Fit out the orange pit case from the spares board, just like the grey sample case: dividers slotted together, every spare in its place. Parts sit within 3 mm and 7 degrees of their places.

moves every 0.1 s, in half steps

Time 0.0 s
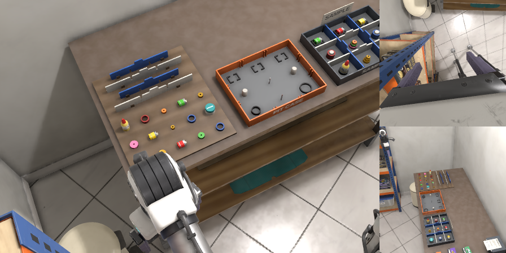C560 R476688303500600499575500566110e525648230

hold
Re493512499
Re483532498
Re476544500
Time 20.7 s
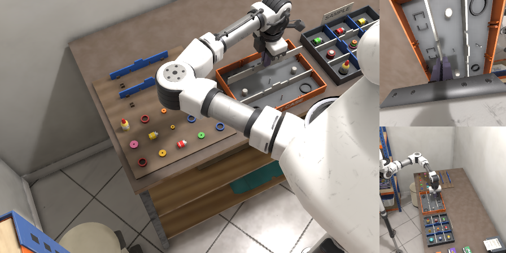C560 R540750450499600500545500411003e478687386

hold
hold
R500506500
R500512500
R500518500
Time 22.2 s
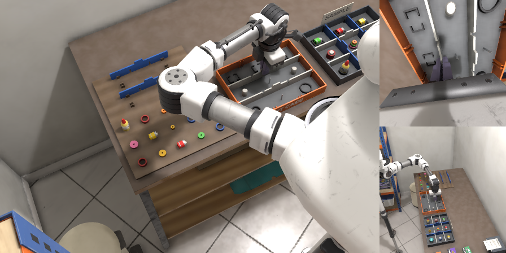C560 R540761450499600500545500411003e478692386

hold
hold
hold
hold
R500492500
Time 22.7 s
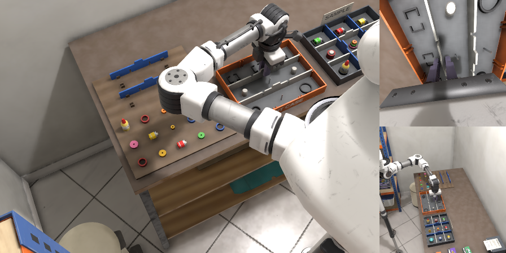C560 R540761450499600499545500411015e478692386

R500480500
R492466500
R474454498
R450456495500500500503e479472464
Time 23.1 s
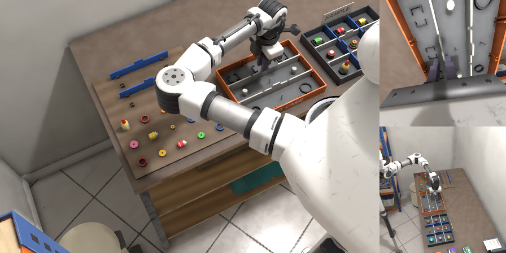C560 R536753449499600500545500411015e477689384

R425470493e474478451
R406486492e471486440
R396498491e472496436
R392498490e475492436
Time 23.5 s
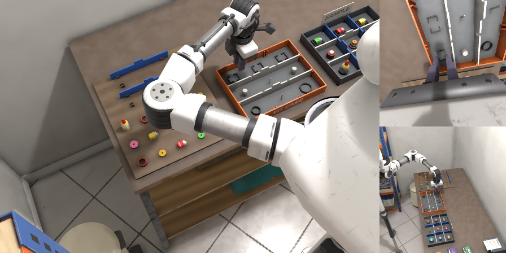C560 R516750447499600500545500411018e471686372

R393500489
R392500490500500500500
R392500490
R391502489e490498455
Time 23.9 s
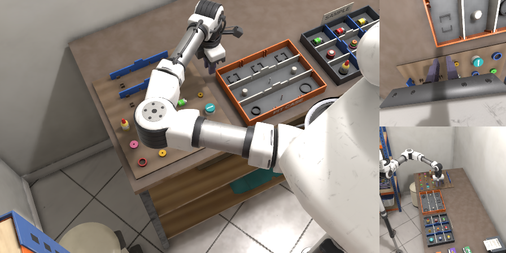C560 R493750445500600499545500411018e468686361

R392500490e491494459
R392500490e495498470
R392502490e495498476
R392500490
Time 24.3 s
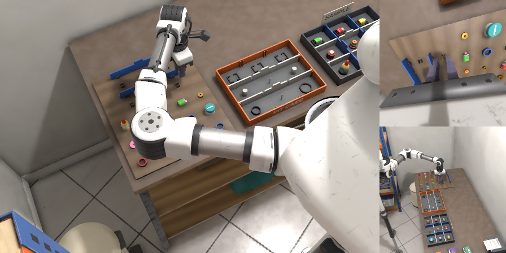C560 R473750442500600499545499411018e466685354

R392500490
R395500490
R405504491e500500500
R425506493e500498506
